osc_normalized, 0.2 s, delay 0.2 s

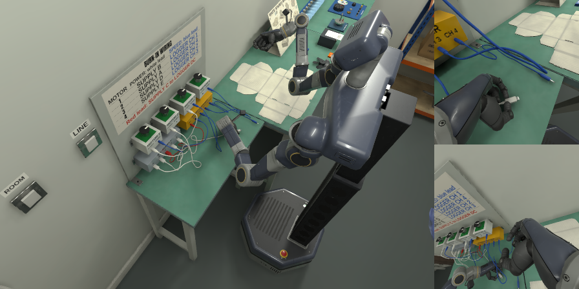R 488 -327 371, 11 87 -48, 93 -26 -26, 8, tips 17 30 106, 18 64 108, 6 43 74, -10 40 66, -22 39 60. L 449 -88 9, -43 -28 -86, -79 58 20, 1, tips 18 -35 106, 21 -57 108, 7 -44 68, -10 -40 60, -21 -40 54. Base. Camera 72 810 1216, 28 -51 -81, -86 -51 2

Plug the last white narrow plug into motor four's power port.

[0.000, 0.000, 0.000, 0.000, 0.000, 0.000, 0.83, 0.000, 0.000, 0.000, 0.000, 0.000, 0.000, 0.000, 0.000, 0.000, 0.000, 0.000, 0.000, 0.000, 0.000, 0.000, -0.002, 0.015, 0.134, -0.026, -0.001, 0.122, 1.00, 0.000, 0.000, 0.000, 0.000, 0.000, 0.000, 0.000, 0.000, -0.006, 0.001, -0.005, -0.010, 0.000, 0.000, 0.000, 0.000, 0.000, 0.000]
